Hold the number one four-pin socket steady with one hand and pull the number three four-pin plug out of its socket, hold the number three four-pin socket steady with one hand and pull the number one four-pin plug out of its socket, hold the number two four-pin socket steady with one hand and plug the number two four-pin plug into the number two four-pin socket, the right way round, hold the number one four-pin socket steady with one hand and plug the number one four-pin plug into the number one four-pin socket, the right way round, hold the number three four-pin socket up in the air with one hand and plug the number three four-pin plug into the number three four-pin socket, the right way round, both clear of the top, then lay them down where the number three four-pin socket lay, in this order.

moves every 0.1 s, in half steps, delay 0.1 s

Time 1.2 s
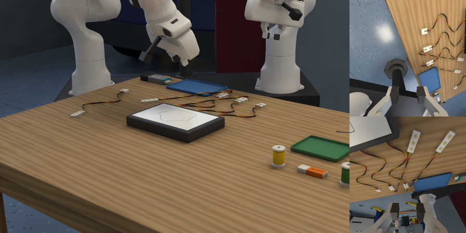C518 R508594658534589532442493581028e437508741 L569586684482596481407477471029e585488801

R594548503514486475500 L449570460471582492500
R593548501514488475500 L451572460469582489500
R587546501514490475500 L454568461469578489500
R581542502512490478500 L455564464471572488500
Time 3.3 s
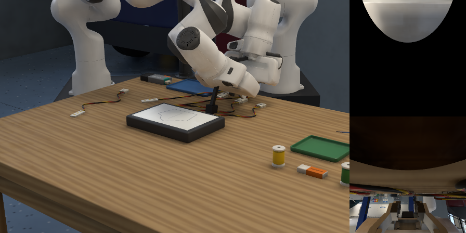C518 R545619664550570551429500570028e450538724 L548620667470591470429500570029e589496752

R500512500 L500510500
hold
hold
R500498500500500500472 L500500500500500500471
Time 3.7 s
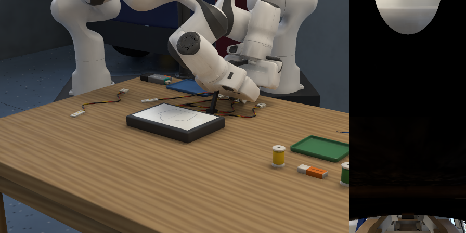C518 R545622663550570551429500570028e450539724 L548622667470591470429500570029e589497751

hold
R500500500
hold
hold
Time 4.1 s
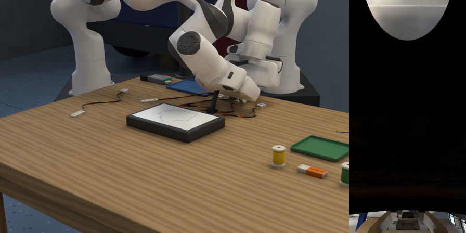C518 R545621663550570551429500570020e450539724 L548622667470591470429500570022e589497751

hold
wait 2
R500498500 L506500504
R502494499500502500500 L511498511
R500494496498502501500 L516498513502498499500
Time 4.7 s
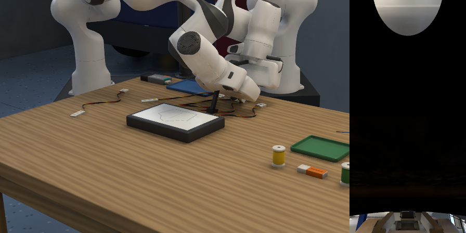C518 R546621664551569551429500571020e450538724 L549621668470590470429500571022e590497752

L514502514
R491500489498504501500 L515506515
R489500485496504502500 L517506515
L518506517504498498500
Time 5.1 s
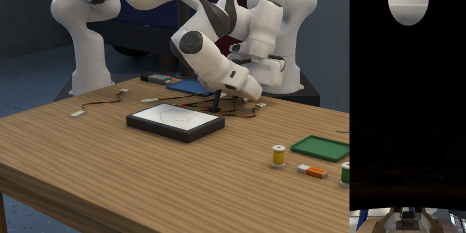C518 R547621665551569551429500571020e451538725 L551621669470590469429500570022e591496752

R485498480496504502500 L518506517
L517504515
L508502510
R502500506502496499500 L505498507500502500500
